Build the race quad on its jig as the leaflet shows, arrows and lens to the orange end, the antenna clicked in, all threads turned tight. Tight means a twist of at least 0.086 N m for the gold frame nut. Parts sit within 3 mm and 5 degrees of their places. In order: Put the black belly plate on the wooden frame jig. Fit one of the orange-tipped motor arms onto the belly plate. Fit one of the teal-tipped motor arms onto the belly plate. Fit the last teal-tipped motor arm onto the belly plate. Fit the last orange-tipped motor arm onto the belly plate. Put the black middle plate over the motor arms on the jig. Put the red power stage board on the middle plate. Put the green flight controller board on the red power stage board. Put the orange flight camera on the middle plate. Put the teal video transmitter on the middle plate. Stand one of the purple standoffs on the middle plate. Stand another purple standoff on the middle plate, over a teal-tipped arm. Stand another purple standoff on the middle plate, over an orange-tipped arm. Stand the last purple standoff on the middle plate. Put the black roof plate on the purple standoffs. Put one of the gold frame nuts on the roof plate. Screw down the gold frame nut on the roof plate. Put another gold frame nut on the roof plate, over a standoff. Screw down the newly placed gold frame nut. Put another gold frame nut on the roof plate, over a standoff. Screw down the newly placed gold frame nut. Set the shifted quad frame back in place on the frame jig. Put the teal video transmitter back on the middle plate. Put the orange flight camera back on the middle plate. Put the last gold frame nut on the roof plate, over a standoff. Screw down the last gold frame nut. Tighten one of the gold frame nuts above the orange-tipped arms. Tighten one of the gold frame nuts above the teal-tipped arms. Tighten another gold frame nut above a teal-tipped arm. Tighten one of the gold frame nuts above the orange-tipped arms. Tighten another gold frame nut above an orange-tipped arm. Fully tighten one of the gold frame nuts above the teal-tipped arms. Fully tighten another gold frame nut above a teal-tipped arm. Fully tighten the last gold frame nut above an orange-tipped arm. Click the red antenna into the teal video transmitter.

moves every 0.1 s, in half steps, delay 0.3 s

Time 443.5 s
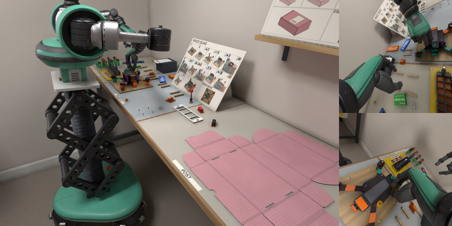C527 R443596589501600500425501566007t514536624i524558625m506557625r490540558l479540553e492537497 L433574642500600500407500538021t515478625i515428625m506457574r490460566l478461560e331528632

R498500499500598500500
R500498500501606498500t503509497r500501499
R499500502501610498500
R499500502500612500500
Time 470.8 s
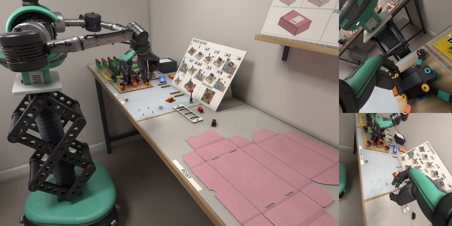C527 R477573476500600500521500598023t515528624i523566625m506566625r490541566l479539560e410527398 L438597570500600500586500552006t516464624i524443624m506443623r490456556l479458550e388532610

Lt499509501i500496501r500501505l501503506
Lt499507501i500497501m500497501r500501506l500501505
L500500500500494500500t499506501r500500502l500500502
L500500500499474502500t499505501r500500502l500500502e488496514
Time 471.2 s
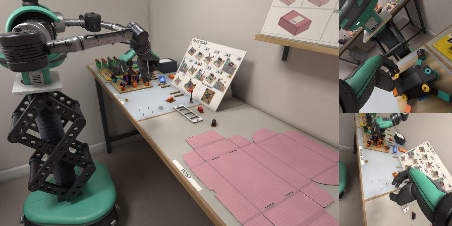C527 R477573476500600500521500598023t515528624i523566625m506566625r490541566l479539560e410527398 L438597570500600500586500552017t516469624i524437625m506437625r490458559l479460554e388532610

L499500502499450502500t499504501r500500502l500500502
L501500503500422500500r500501503
L499500502500402500500t500501500r500501502e436498561
L496500503500394500500t501499500
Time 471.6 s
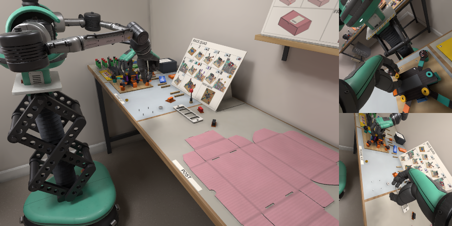C527 R477573476500600500521500598023t515528624i523566625m506566625r490541566l479539560e410527398 L438597569500600500578500562025t515474624i524435625m506435625r490458563l479461558e387532611

L496500503500392500500e419488559
L499500502498392499500t501498500
L500500500498396499500t501498500e430472538
L499498497498406499500t501498500
